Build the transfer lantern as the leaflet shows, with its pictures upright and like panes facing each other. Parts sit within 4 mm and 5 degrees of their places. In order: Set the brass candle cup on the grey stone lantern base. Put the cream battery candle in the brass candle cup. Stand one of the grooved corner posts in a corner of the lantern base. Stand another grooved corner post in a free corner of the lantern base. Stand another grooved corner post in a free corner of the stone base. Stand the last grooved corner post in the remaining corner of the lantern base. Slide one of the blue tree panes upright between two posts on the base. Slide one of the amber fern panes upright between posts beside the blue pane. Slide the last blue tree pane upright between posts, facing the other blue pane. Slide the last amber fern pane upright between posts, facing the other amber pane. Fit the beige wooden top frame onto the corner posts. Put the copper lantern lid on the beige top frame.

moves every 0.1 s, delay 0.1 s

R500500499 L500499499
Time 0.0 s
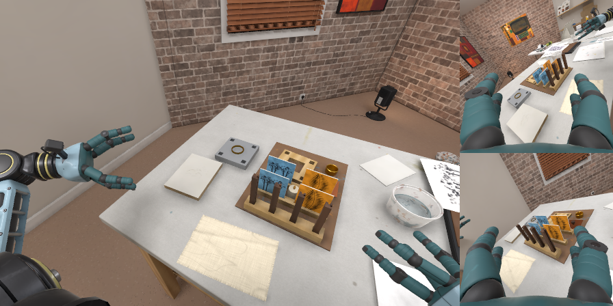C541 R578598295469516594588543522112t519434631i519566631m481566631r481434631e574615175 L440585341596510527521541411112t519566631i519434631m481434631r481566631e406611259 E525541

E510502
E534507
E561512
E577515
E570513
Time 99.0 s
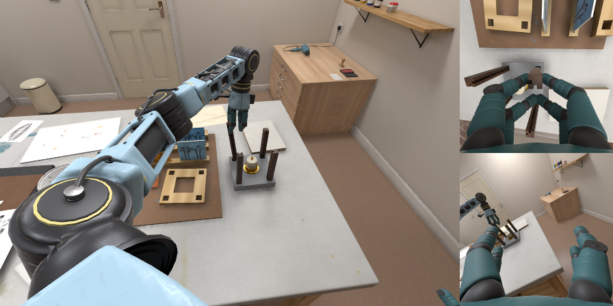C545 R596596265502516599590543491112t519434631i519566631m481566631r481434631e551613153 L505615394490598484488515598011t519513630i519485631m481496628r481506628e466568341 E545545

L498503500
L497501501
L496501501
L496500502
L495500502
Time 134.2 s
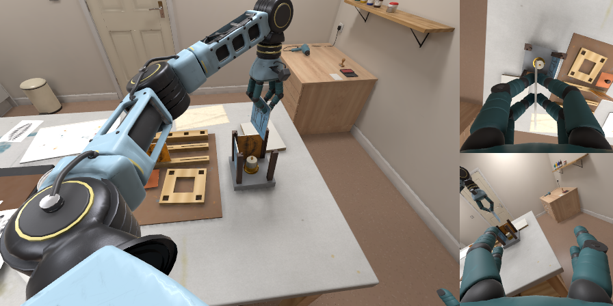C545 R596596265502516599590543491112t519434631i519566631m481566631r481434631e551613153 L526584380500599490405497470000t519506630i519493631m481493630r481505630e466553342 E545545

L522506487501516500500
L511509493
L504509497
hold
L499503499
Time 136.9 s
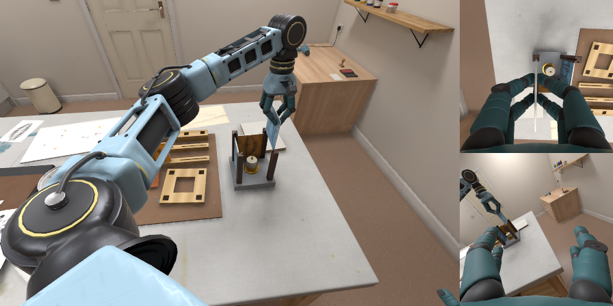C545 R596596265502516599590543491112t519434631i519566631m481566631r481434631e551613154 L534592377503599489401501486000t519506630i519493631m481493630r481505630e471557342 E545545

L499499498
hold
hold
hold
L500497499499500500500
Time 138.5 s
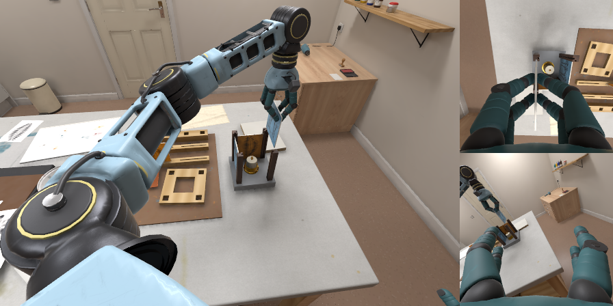C545 R596596265502516599590543491112t519434631i519566631m481566631r481434631e551613153 L534588376502600491401500486000t519506630i519493631m481493630r481506630e471555341 E545545

L499503499501500499500
L499505500
L499506499501500499500
L499506499
L500505497
L500504497
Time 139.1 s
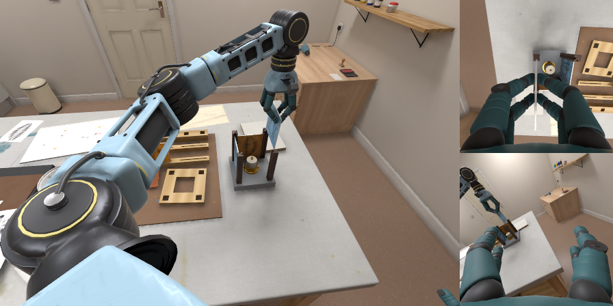C545 R596596265502516599590543491112t519434631i519566631m481566631r481434631e551613153 L534590376502600492401501486000t519506630i519493631m481493630r481506630e470556342 E545545

L500504498499500499500
L499504501497500499500
L499505503496500499500
L499505503496500499500
L499504502
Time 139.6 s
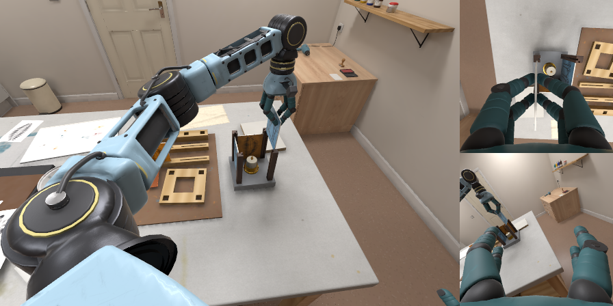C545 R596596265502516599590543491112t519434631i519566631m481566631r481434631e551613153 L534592377503599489401502486000t519506630i519493631m481493630r481506630e470557342 E545545

L499502501499500500500
hold
hold
hold
L499503499
L499507498
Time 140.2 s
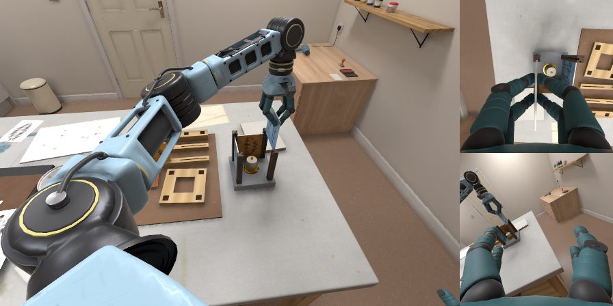C545 R596596265502516599590543491112t519434631i519566631m481566631r481434631e551613153 L534593377503599487401502486000t519506630i519493631m481493630r481506630e471558341 E545545

L499515498
L499523498
L499529499
L499534499
L500535499
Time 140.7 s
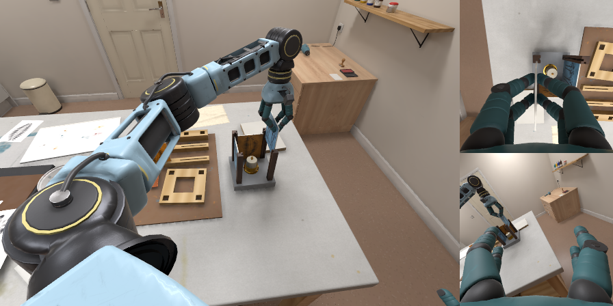C545 R596596265502516599590543491112t519434631i519566631m481566631r481434631e551613153 L534600377503599487401502486000t519506630i519493631m481493630r481506630e470561341 E545545

L500536499
L500537499
L499536499i500535474m500532477r500470479
L499535498
L499532498
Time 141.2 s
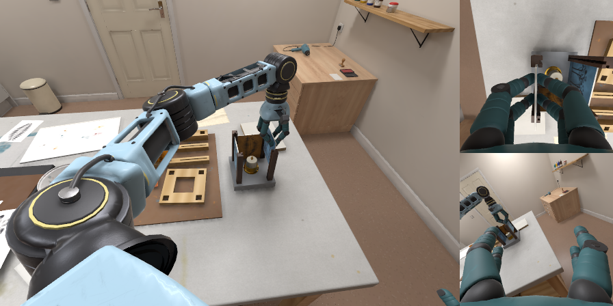C545 R596596265502516599590543491112t519434631i519566631m481566631r481434631e551613153 L534613377503599487401501486000t519506630i519493631m481493630r481506630e469567341 E545545

L499525498e500506499
L499517499
L499509499
hold
hold
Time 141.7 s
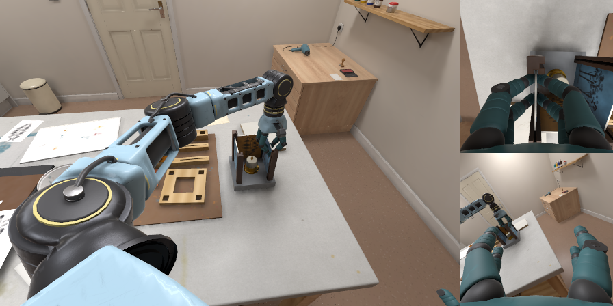C545 R596596265502516599590543491112t519434631i519566631m481566631r481434631e551613153 L534625377503599487401502486000t519506630i519493631m481493630r481506630e469570340 E545545

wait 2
Lt500490495i500520489m500518490r500483491
Lt500501500i500499500m500501500r500500499
Lt500502500i500498500m500498500r500502500
Lt500504500i500496500m500496500r500504500
Lt500507500i500492500m500492500r500507500
Lt500509500i500491499m500491500r500509500
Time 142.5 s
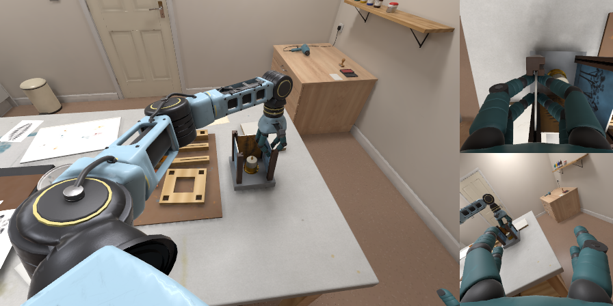C545 R596596265502516599590543491112t519434631i519566631m481566631r481434631e551613153 L534625377503599487401502486003t519509630i519490631m481490631r481509630e469570340 E545545

Lt500506500i500494499m500495500r500506500
Li500498500r500503501
L499496499
L499489499
L499476499
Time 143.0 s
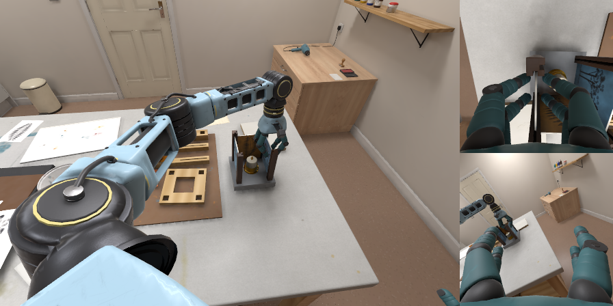C545 R596596265502516599590543491112t519434631i519566631m481566631r481434631e551613153 L534625377503599487401502486017t519516631i519484631m481484631r481516631e469570340 E545545

L498461499500499500500
L491453499500496500500i500499500m500499501r500501500
L480454500499491500500
L464464502499485500500t500501501
L448479504499478500500
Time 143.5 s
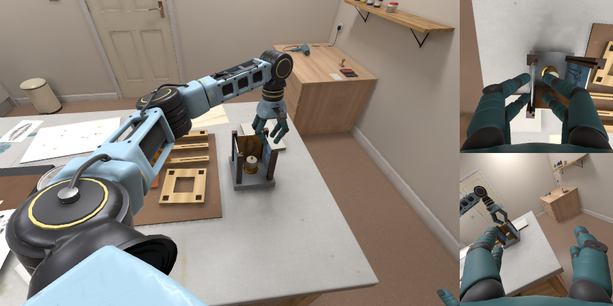C545 R596596265502516599590543491112t519434631i519566631m481566631r481434631e551613153 L530610377504599488402502481017t519516631i519483631m481483631r481517631e466565341 E545545

L433490506499471500500
L422497507499466501500
L414498507499462501500
L411499507499461501500
L410499507499460501500
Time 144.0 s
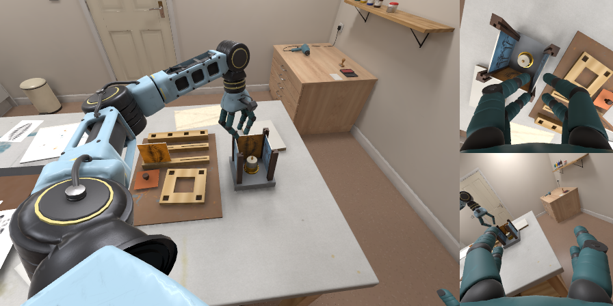C545 R596596265502516599590543491112t519434631i519566631m481566631r481434631e551613153 L503606380509599490418502442019t519518631i519483631m481483632r481517631e442563339 E545545

L410499507499460500500
L410499507499460500500
L410499506499461500500
L412503506499461501500e460477464
L413510506499462501500e468482467
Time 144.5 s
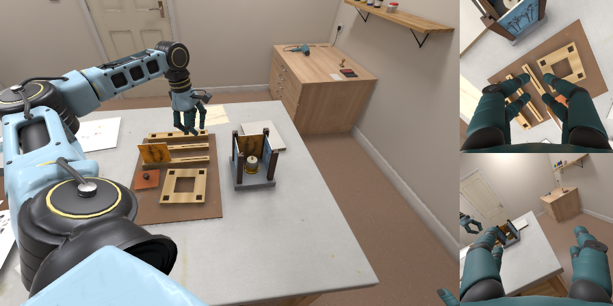C545 R596596265502516599590543491112t519434631i519566631m481566631r481434631e552613153 L468606384514599495461501408019t519518631i519483631m481483632r481517631e417555326 E545545

L420521506499464501500e476485471
L430532504499469500500e483489478
L445535503500476501500e490494487
L462529502500483501500
L477519501500490501500
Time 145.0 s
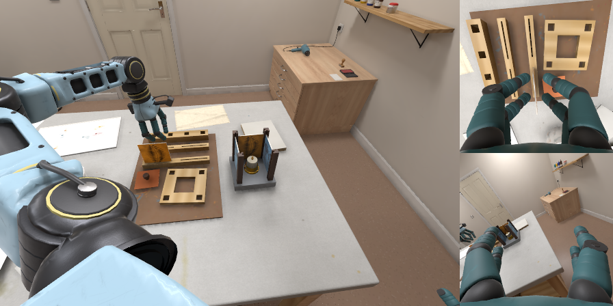C545 R596596265502516599590543491112t519434631i519566631m481566631r481434631e552613153 L439617387515599500504499400019t519518631i519483631m481483632r481517631e408549315 E545545

L488510500
L495504499
L498501498501499500500
hold
hold
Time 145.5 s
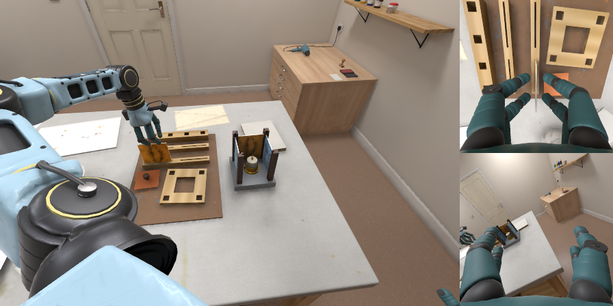C545 R596596265502516599590543491112t519434631i519566631m481566631r481434631e552613153 L435621387514599501511499401019t519518631i519483631m481483632r481517631e407549315 E545545

hold
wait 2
L502499499
L502498499
hold
hold
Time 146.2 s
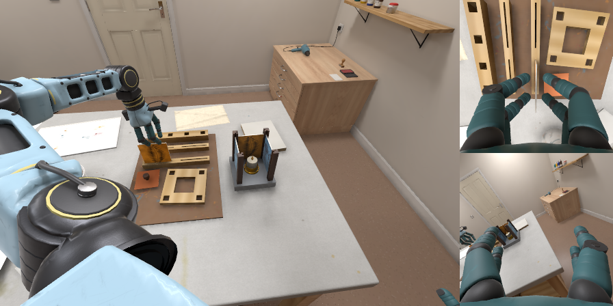C545 R596596265502516599590543491112t519434631i519566631m481566631r481434631e552613153 L435621387514599501511500401019t519518631i519483631m481483632r481517631e407549314 E545545

hold
L501503499
L501509499500500501500
L500518499
L500524499t500494500i500506500m500506500r500494500
L500523498
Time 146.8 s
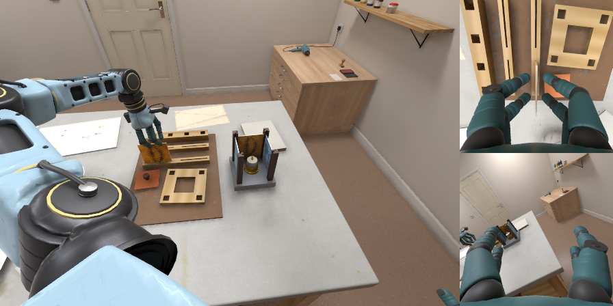C545 R596596265502516599590543491112t519434631i519566631m481566631r481434631e552613153 L435624387514599501511500401018t519517631i519483631m481483632r481517631e408549315 E545545

L501518498t500494500m500506500
L500510498t500494500i500506500m500506500r500494500
L500505498t500494500i500506500m500506500r500494500
L500501499t500494500i500506500m500506500r500494500
Lt500498499i500502499m500502499r500498499
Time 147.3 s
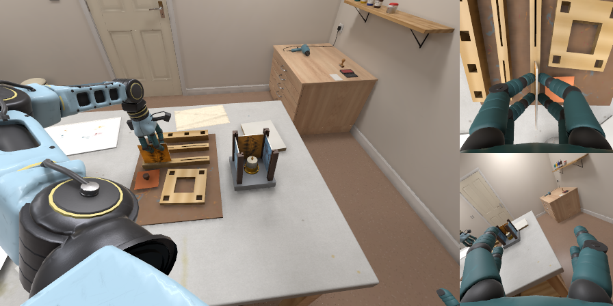C545 R596596265502516599590543491112t519434631i519566631m481566631r481434631e552613153 L435630387514599501511500401001t519508632i519491632m481491632r481508631e409550317 E545545

Lt500490495i500514493m500515492r500487493
Lt500482489i500526483m500527483r500475484
Lt500477485i500534475m500534475r500467476
Li500533476m500533476r500469477
Lt500479487i500532477r500469478
Lm500532477
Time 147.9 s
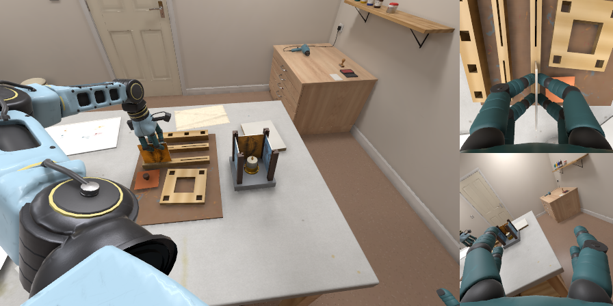C545 R596596265502516599590543491112t519434631i519566631m481566631r481434631e552613153 L435630387513599501511500401000t519506630i519493630m481493631r481506630e409551317 E545545

L500496498
L500490499
L501478499
L503462498
L509446496
L518432494
